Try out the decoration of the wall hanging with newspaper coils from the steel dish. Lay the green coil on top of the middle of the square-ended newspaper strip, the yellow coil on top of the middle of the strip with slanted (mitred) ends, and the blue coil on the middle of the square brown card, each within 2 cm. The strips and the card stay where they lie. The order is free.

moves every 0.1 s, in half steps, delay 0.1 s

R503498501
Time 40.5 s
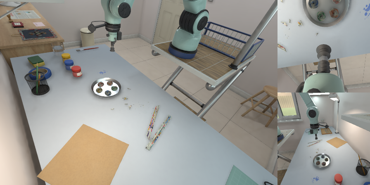C541 R478573408500600500436500577040e531447420

R501506497
R498520490
R497540482
R496562474
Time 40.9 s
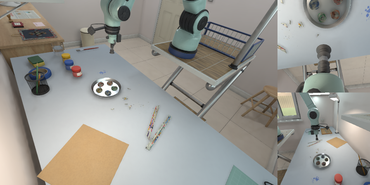C541 R477578406500600500436500577040e527450417

R494580468
R494590468
R494594472
R495596476
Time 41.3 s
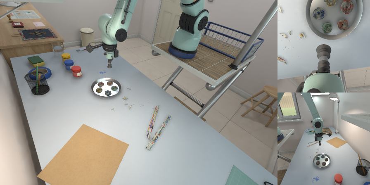C541 R476595400500600500436500577040e519460409

R496592480
R499586486
R502570493
R501550497
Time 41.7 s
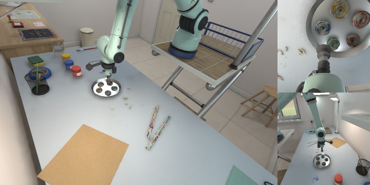C541 R475615396501600500436500577040e509476399

R500526500
R503508501
hold
hold
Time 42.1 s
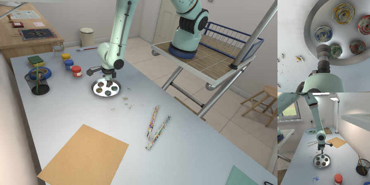C541 R475621396500600500436500577040e506482397

hold
hold
hold
R503496501
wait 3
R500510500
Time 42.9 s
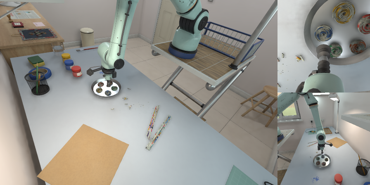C541 R475620396500600500436500577040e506482397

R498526501
R500538500
R500542500
R499534498
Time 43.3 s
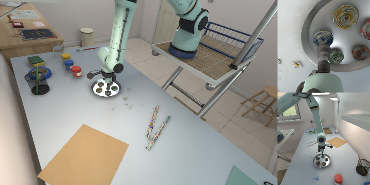C541 R474627396500600500436500577040e504487396

R502524499500500500460
R503518501
R501512502
hold
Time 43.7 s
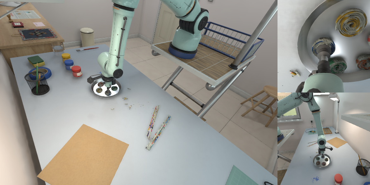C541 R474632396500600500436500577000e502493394

hold
R502488499
R502474499
R500462496
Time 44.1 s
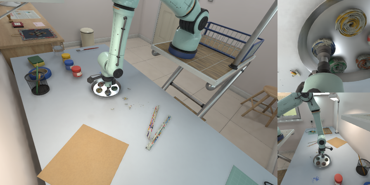C541 R474631395500600500436500577000e502493394

R501458491
R502472493
hold
hold
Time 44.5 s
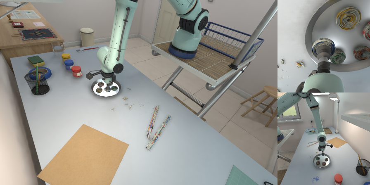C541 R474625394500600500436500577000e505487395

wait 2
R502488489
R502476471
R501474442
R500476416
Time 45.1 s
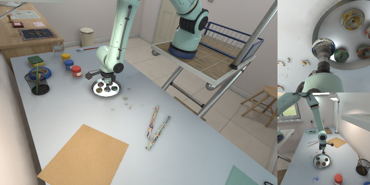C541 R474622389500600500436500577000e507485394

R500482399
R499488393
R500494390
R499496391
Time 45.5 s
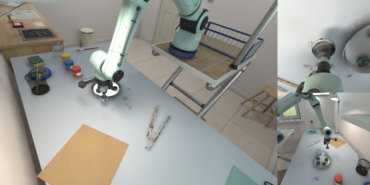C541 R474619364500600500436500577000e516487382

R499498391
R500498390
R500498390
R499498391
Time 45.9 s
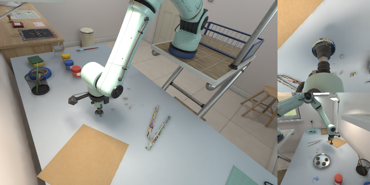C541 R474619343501600501436500577000e520493375

R499502391
R499508393
R500518395
R500526401
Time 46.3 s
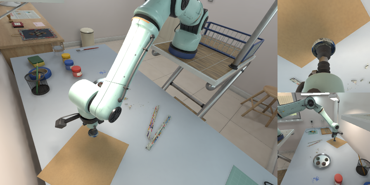C541 R473620319500600501436500577000e524506367

R501534420
R498538445
R499534470
R500528489
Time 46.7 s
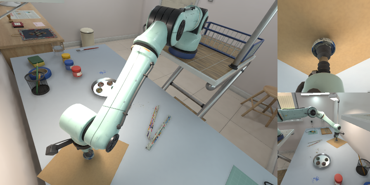C541 R473628303501600501436500577000e525526362

R501520497
R500514500
R501508502
R501504502500500500530
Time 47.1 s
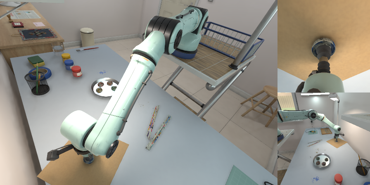C541 R473633302500600500436500577000e526532362

hold
hold
hold
hold
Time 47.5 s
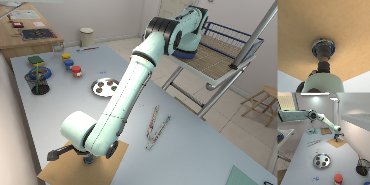C541 R473633302500600500436500577040e525533362

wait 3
R503482501
R502464506
R503446531
R506440560
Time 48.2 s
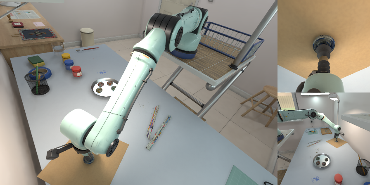C541 R473630303500600500436500577040e526529362

R507446583
R508460598500500500500
R509474606
R510486610
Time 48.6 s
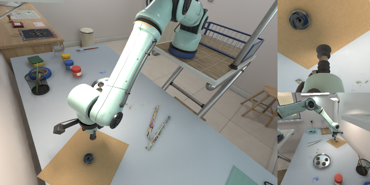C541 R474619319500600500436500577040e525505366

R512494609
R510496610
R510498610
R510498610
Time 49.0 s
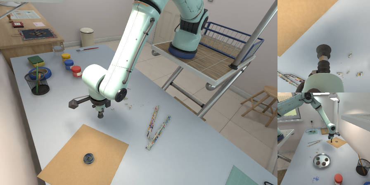C541 R476617343500600500436500577040e523492374

R510498608
R510498608
R510498610
R510498610
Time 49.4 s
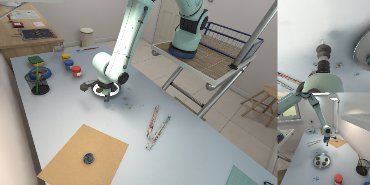C541 R478617367500600500436500577040e518484383

R510500608
R511502605
R510506603
R509508595
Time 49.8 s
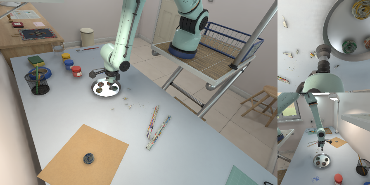C541 R481618393500600500436500577040e509479396

R508510570
R506510543
R504506522
hold
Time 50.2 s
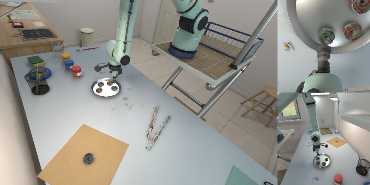C541 R482620406500600500436500577040e505480401

hold
hold
hold
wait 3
R501512497
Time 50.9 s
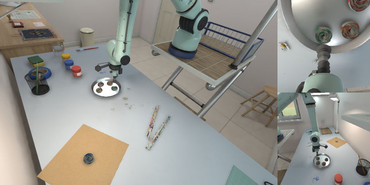C541 R482621407500600500436500577040e505480402

R501528497
R502538499
R503538501
R503534501
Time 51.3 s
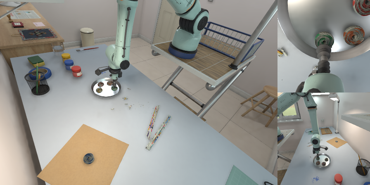C541 R482627407500600500436500577040e503485400

R503524501500500500460
R501516502
R501510502
R500504500
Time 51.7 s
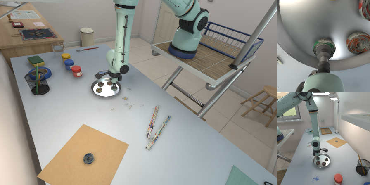C541 R482633407501600500436500577000e500491399

hold
hold
R502488499
R502474499
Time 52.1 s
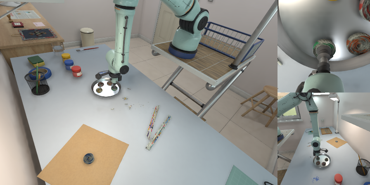C541 R482633407501600500436500577000e500492398

R505462496
R509460495
R507472495
hold
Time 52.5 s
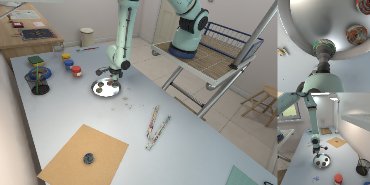C541 R483625406500600500436500577000e503485399

R503498501
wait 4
R501498502
hold
hold
hold
R510488492
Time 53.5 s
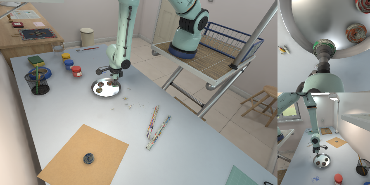C541 R483625406500600500436500577000e504484399

R522478479
R542474458
R560476440
R571482429
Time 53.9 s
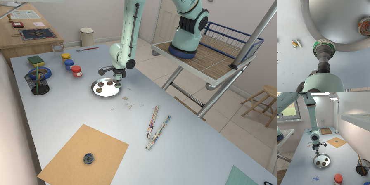C541 R489621399500600500436500577000e509481395

R575488424
R577492423
R579496422
R579498422
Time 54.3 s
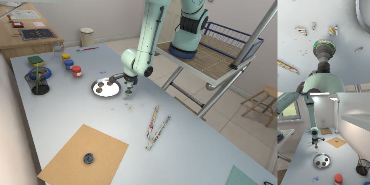C541 R506619382500600500436500577000e524478382

R577500421
R577500421
R578498420
R577502423
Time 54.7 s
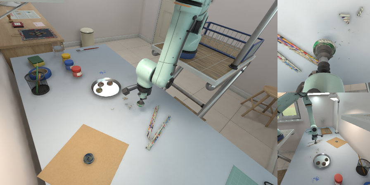C541 R523619365500600500436500577000e542479370

R575506424
R575514424
R572524427
R559532443
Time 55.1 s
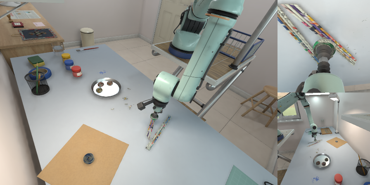C541 R539622348500600501436500577000e561482361

R541536461498500501500
R522534479
R508528493
R502522499
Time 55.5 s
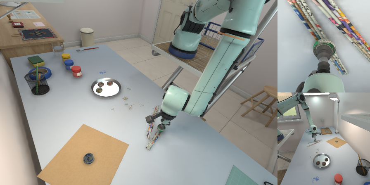C541 R547629340500600500436500577000e570490356

R500514500
R501508502
R501504502500500500530
hold
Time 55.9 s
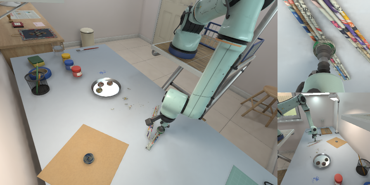C541 R547632340500600500436500577000e570494354

hold
hold
hold
hold
R501484502
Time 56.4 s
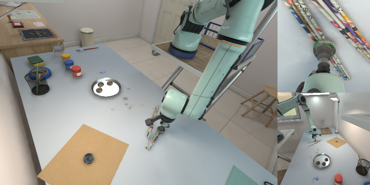C541 R547633340500600500436500577040e570494354

R496464506
R475450518
R451442534
R433450548
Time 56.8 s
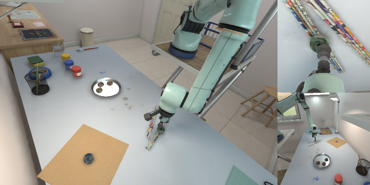C541 R543625342500600500436500577040e568488357

R422464558
R414478561
R412486562
R412492562
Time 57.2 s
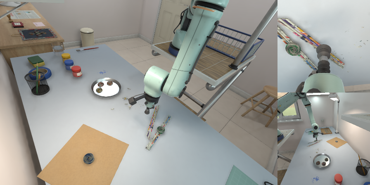C541 R525618354500600500436500577040e553480365

R413496564
R413498564
R412498562
R414498561
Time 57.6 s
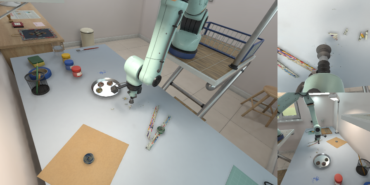C541 R506618368500600500436500577040e535479373

R414498561
R413498564
R412498562
R412500562
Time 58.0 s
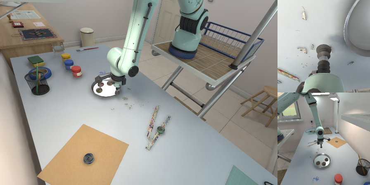C541 R486618381500600500436500577040e519480385

R412502562
R418506560
R426508552
R446508538
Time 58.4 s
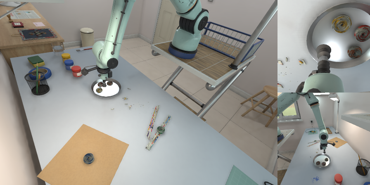C541 R468619394501600500436500577040e506483397

R467510526
R485506512
hold
R502498499
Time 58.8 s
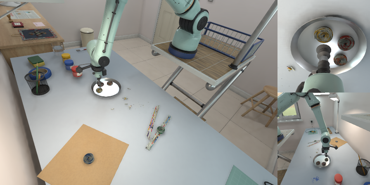C541 R461621399500600500436500577040e500486403

hold
R502500499
R502510499
R500524500
R503536501
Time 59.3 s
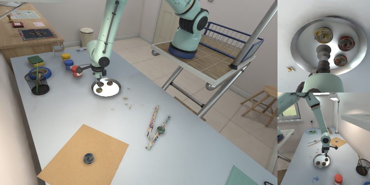C541 R461622399500600500436500577040e500487402

R503540501
R502534499
R500524500500500500460
R503516501
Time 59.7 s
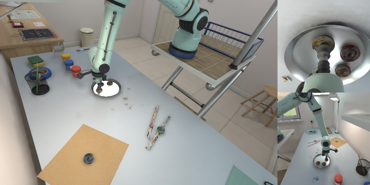C541 R461630399500600500436500577040e497494401

R503510501
hold
hold
R502488499
